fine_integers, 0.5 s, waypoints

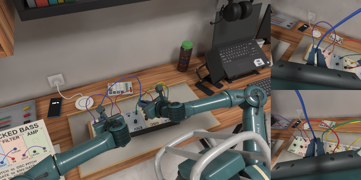R 509 7 219, 79 36 -50, 41 -91 0, 8. L 466 198 236, 80 17 -57, 20 -98 -1, 8. Base. Camera -50 231 919, 66 -23 -71, -32 -95 0
50882,736,21880,-24969,-5352,-14360,848,46601,19776,23629,-26855,-2649,-13976,848,0,0,0

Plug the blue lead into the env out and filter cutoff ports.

55585,4578,13167,-24960,-5355,-14359,48,49852,19328,15861,-26879,-2633,-13968,47,13,-4,0
